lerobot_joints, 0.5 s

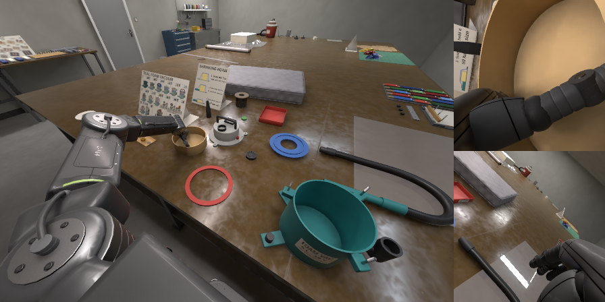R joints 139 75 -120 105 90 -54 21, 546 -346 354, 25 5 -97, 94 20 26, 81, tips 13 -10 103, 18 89 104, 3 90 105, -11 90 102, -24 88 86. L joints 88 63 -120 62 61 -39 16, 551 612 33, -20 53 -82, -98 -8 18, 81, tips 100 -3 44, 18 -87 105, 4 -125 89, -10 -113 87, -13 -29 52. Torso joints 752. Base. Head 31 43. Camera 124 42 568, 63 37 -68, 51 -86 0
{"right_j1.pos": 138.7, "right_j2.pos": 74.6, "right_j3.pos": -119.7, "right_j4.pos": 105.0, "right_j5.pos": 89.6, "right_j6.pos": -54.2, "right_j7.pos": 20.7, "right_grip.pos": 100, "right_thumb_x.pos": 12.6, "right_thumb_y.pos": -10.3, "right_thumb_z.pos": 103.3, "right_index_x.pos": 17.7, "right_index_y.pos": 89.0, "right_index_z.pos": 104.3, "right_middle_x.pos": 3.3, "right_middle_y.pos": 89.5, "right_middle_z.pos": 105.3, "right_ring_x.pos": -10.5, "right_ring_y.pos": 89.9, "right_ring_z.pos": 102.2, "right_little_x.pos": -23.7, "right_little_y.pos": 87.9, "right_little_z.pos": 85.7, "left_j1.pos": 88.3, "left_j2.pos": 63.2, "left_j3.pos": -119.9, "left_j4.pos": 62.4, "left_j5.pos": 60.9, "left_j6.pos": -39.4, "left_j7.pos": 15.9, "left_grip.pos": 100, "left_thumb_x.pos": 100.0, "left_thumb_y.pos": -3.3, "left_thumb_z.pos": 43.8, "left_index_x.pos": 17.7, "left_index_y.pos": -87.1, "left_index_z.pos": 104.9, "left_middle_x.pos": 3.7, "left_middle_y.pos": -124.8, "left_middle_z.pos": 89.4, "left_ring_x.pos": -9.8, "left_ring_y.pos": -113.3, "left_ring_z.pos": 87.1, "left_little_x.pos": -13.1, "left_little_y.pos": -29.4, "left_little_z.pos": 52.1, "t1.pos": 752.0, "forward.pos": 0.0, "left.pos": 0.0, "turn_left.pos": 0.0, "pan.pos": 30.8, "tilt.pos": 43.0}

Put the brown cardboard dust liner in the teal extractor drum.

{"right_j1.pos": 138.7, "right_j2.pos": 74.6, "right_j3.pos": -119.7, "right_j4.pos": 105.1, "right_j5.pos": 89.5, "right_j6.pos": -54.2, "right_j7.pos": 20.7, "right_grip.pos": 100, "right_thumb_x.pos": 12.5, "right_thumb_y.pos": -10.3, "right_thumb_z.pos": 103.3, "right_index_x.pos": 17.8, "right_index_y.pos": 89.0, "right_index_z.pos": 104.3, "right_middle_x.pos": 3.3, "right_middle_y.pos": 89.5, "right_middle_z.pos": 105.3, "right_ring_x.pos": -10.6, "right_ring_y.pos": 89.9, "right_ring_z.pos": 102.2, "right_little_x.pos": -23.7, "right_little_y.pos": 87.8, "right_little_z.pos": 85.8, "left_j1.pos": 98.0, "left_j2.pos": 67.0, "left_j3.pos": -120.9, "left_j4.pos": 68.2, "left_j5.pos": 61.6, "left_j6.pos": -46.6, "left_j7.pos": 11.8, "left_grip.pos": 100, "left_thumb_x.pos": 99.0, "left_thumb_y.pos": 6.2, "left_thumb_z.pos": 36.9, "left_index_x.pos": 17.7, "left_index_y.pos": -87.0, "left_index_z.pos": 105.3, "left_middle_x.pos": 3.6, "left_middle_y.pos": -124.7, "left_middle_z.pos": 89.5, "left_ring_x.pos": -23.3, "left_ring_y.pos": -121.0, "left_ring_z.pos": 79.1, "left_little_x.pos": -13.5, "left_little_y.pos": -29.6, "left_little_z.pos": 52.8, "t1.pos": 752.2, "forward.pos": 0.2, "left.pos": 0.0, "turn_left.pos": 0.0, "pan.pos": 30.8, "tilt.pos": 43.0}
